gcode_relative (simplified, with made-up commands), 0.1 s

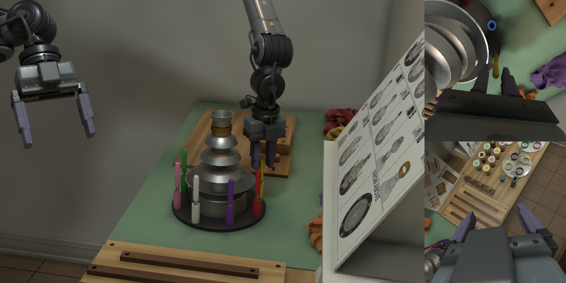R 371 -336 1197, 56 -32 -77, -50 -87 0, 94. L 491 217 960, 0 0 -100, 64 77 0, 29. Camera 1033 -952 1561, -47 79 -39, 86 52 2

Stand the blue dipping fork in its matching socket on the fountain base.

T2 G91 G1 X0.0 Y0.1 Z10.1
